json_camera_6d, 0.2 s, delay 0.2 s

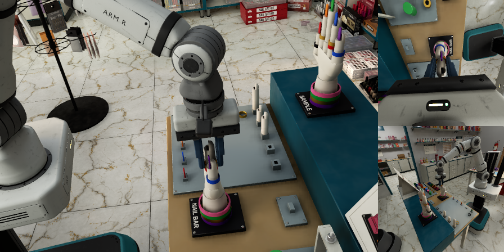R 41 65 692, 12 79 60, -99 13 2, 24. Camera 649, -12 -79 -60
{"arm": {"position": [0.041, 0.065, 0.692], "rotation": [0.060, 0.600, -0.798, -0.991, 0.129, 0.022], "gripper": 0.024}}

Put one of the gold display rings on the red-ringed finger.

{"arm": {"position": [0.042, 0.066, 0.693], "rotation": [0.061, 0.601, -0.797, -0.992, 0.126, 0.020], "gripper": 0.039}}
